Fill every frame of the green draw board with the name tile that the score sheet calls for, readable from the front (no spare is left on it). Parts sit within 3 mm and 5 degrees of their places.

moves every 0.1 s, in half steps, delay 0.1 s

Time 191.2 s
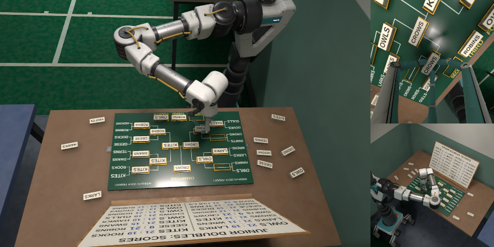C560 R537724376500600499494501600028t500478700i517510699m484510699e462649425

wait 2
R501506502500498500500
R499514503501496502500
R499518503
R501518504498496501500
R503516503498498501500
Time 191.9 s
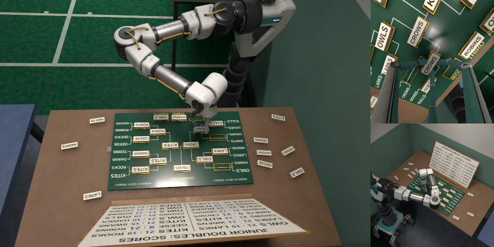C560 R537726376499600500493500600028t500478700i517510699m484510699e462650424

R501514504
hold
R503504501
hold
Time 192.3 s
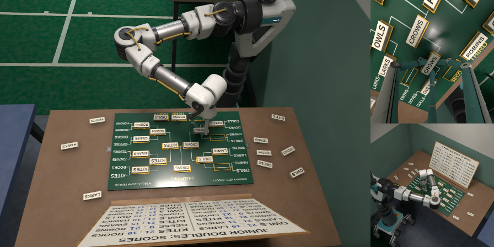C560 R537729376499600499492501600028t500478700i517510699m484510699e462650425

hold
Rt500511497i496493498m501494499
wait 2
Rt500506499i498496499m501497500
Rt500499500i500499500m501500500
Ri501500500m499500500
Rt500499500i502501500m498501500
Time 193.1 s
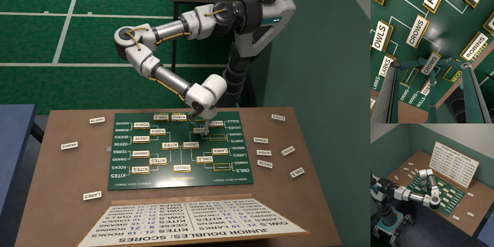C560 R537729376499600499492501600028t500477700i517511699m484510699e462650425

Rt500498500i502501500m497501500
Rt500497500i503501500m496501500
Rt500493499i509504500m490505500
Rt500495499i509504500m489505500
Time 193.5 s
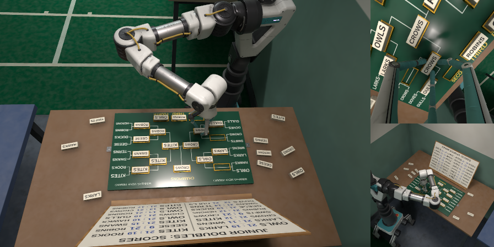C560 R537729376499600499492501600034t500474700i519512699m482511699e462650425

Ri506503500m493504500
Rm499501500
hold
hold
R503488503t500501500
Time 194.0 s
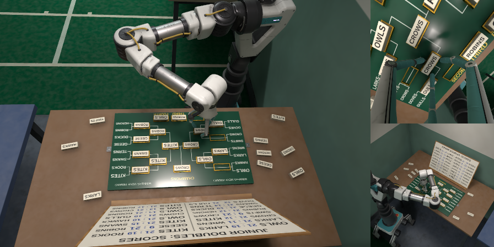C560 R537729376499600499492501600049t500469699i527516699m473516699e462650425

R506474504
R527464509500502500500
R553464514500504500500
R585474521502508499500
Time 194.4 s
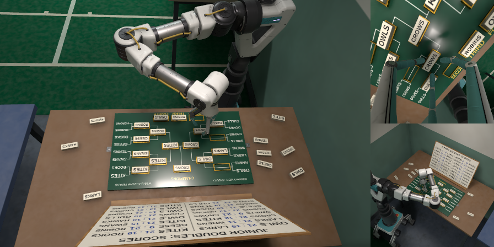C560 R539725377500600499493501600049t500470699i527516699m473516699e463650424

R608486525502510499500e549522411
R623494530502510499500
R630498532500510500500
R631500534500512500500
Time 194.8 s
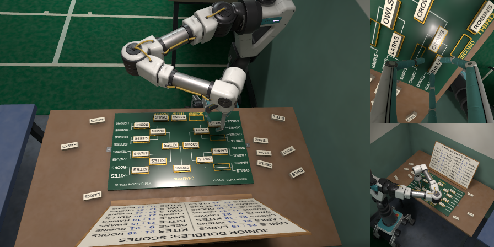C560 R556722380500600499498501600049t500470699i527516699m473516699e471653409

R631500534500512500500
R631500534500512500500
R630500532500512500500e612522412
R630500532502512499500
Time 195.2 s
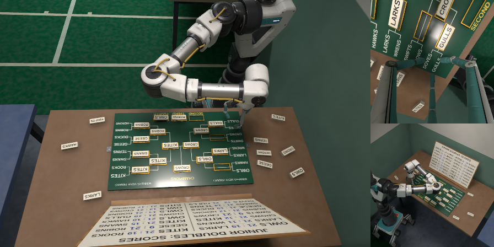C560 R578722385499600499505501600049t500470699i527516699m473516699e489659389

R630500532501512497500
R631502534501510497500
R631500534499510498500
R629500534500510500500
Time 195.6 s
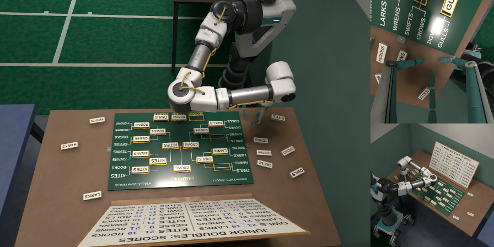C560 R599722390500600500512500599049t500470699i527516699m473516699e512662375

R628500533500512500500
R625500531500512500500e615504476
R621500531499510498500e606476481
R607500528499508498500e587470486
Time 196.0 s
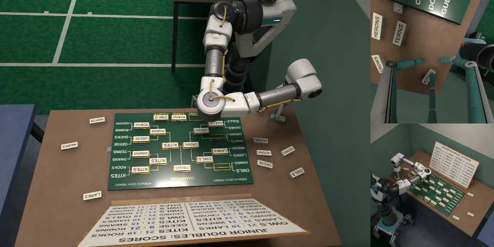C560 R620722395499600500518500598049t500470699i527516699m473516699e537664368

R586502523499508498500e566480494
R557510515e534500500
R531516509
R513514506
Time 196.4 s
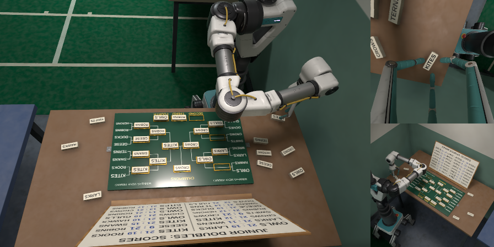C560 R634723398499600500522500598049t500470699i527516699m473516699e554660367

hold
hold
hold
hold
hold
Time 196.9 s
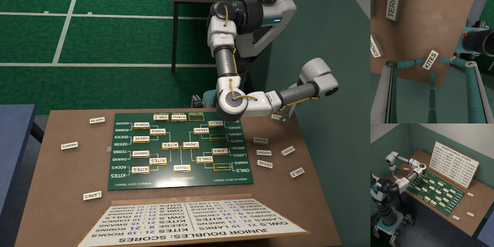C560 R635724399500600500522500597049t500470699i527516699m473516699e555661367

hold
R501514502
R500528500
R500538500
R500536500
R501528502
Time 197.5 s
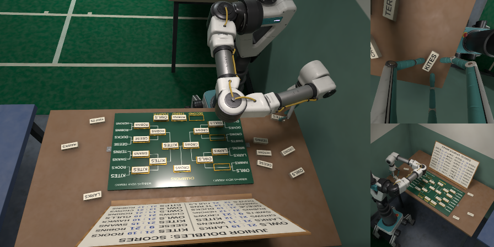C560 R635728398500600500522500597049t500470699i527516699m473516699e554663367

R501520502
R501512502
hold
R501502504
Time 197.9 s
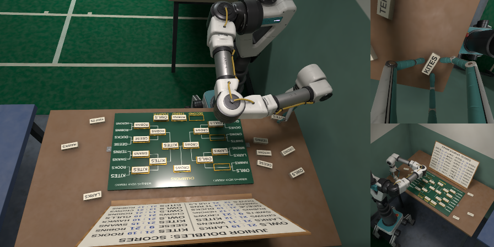C560 R635732398500600500522500597049t500470699i527516699m473516699e554665367

hold
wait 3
Rt500505500i496497500m504497500
Rt500510500i491494500m509495500
Rt500511500i490494500m509494500
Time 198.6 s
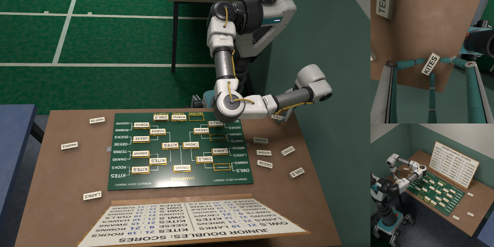C560 R634732398500600500522500597047t500471699i526515699m474515699e554665367

Rt500511500i490494500m509494500
Rt500502499i498499499m501499499
Rt500506497i495495497m505496497
R503494503i495494497m506495497
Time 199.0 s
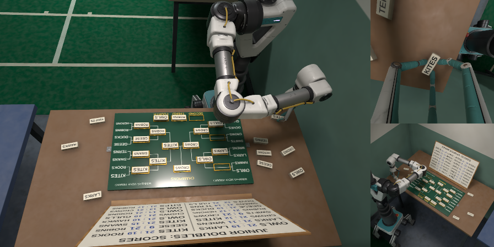C560 R634732398500600500522500597031t500478700i518512700m481512700e554665367

R503480501t500508498i494493498m507494498
R492462501m504494499
R473450502500498500500m501495500
R442452501500496500500
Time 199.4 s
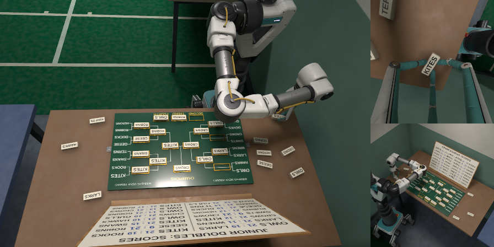C560 R634729398500600500522500597028t500478699i516511699m485511698e554664367

R408464499500492500500i497493498m502495499
R383480497500490500500
R371492498501490502500
R366498497501490502500
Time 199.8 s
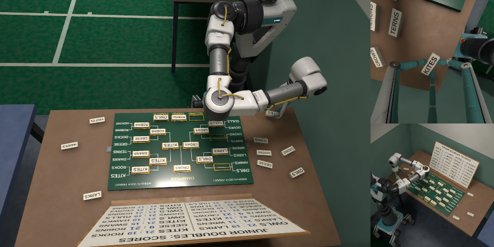C560 R621722398501600500519500598028t500478699i516510699m484510699e540660367

R366500497501490502500i498493499m501495499
R367500499501490502500
R369500499499490503500e330484576
R369500499499490503500e330478593
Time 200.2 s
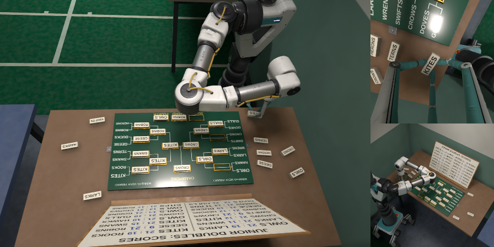C560 R598722397501600500513500599028t500478699i517510699m484510698e515659374

R368500497499488503500m500494499
R368498497498488501500
R366500497500490500500
R367500499501490502500
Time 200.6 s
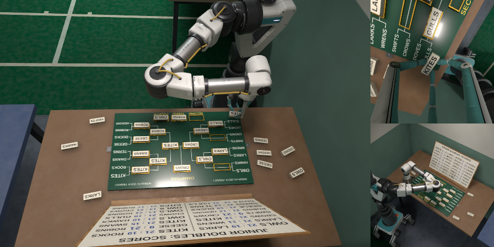C560 R576722396501600499506501600028t500477699i517510699m484510698e489656389

R367500499499490503500
R371498498499490503500
R373500497499490503500
R383500497499490503500
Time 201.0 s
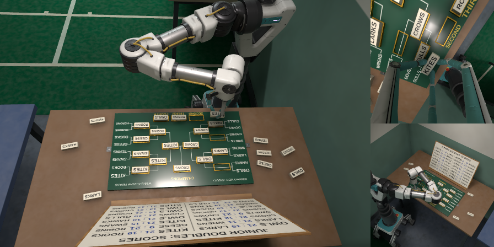C560 R553722395501600499500501600028t500477699i517510699m484510698e467651415

R401500497499492503500
R427504500
R455512500
R479514502500498500500
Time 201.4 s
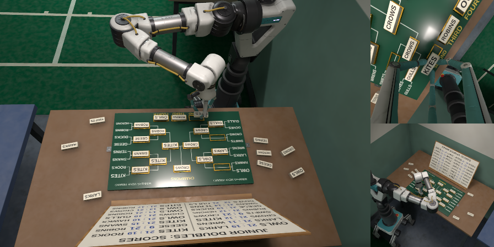C560 R535722394500600499496501600028t500477699i517510699m484510698e458645438

hold
R501504502
hold
hold
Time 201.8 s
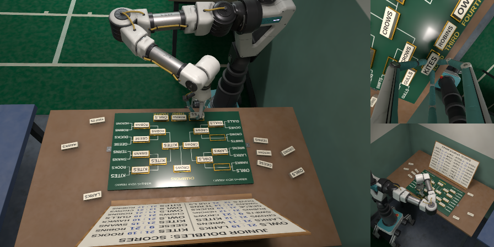C560 R532724394500600499495501600028t500477699i517510699m484510698e457644442

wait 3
R503508501500498500500
R503518501500494500500
R503522501
R503520501
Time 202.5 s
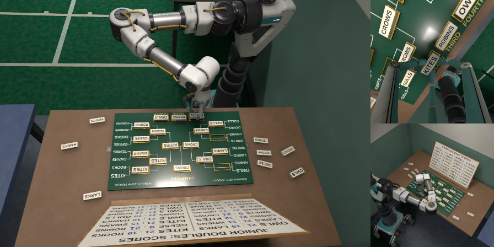C560 R532726394500600499493501600028t500477699i517510699m484510698e457644442

R503516501
R503514501
hold
R503504503
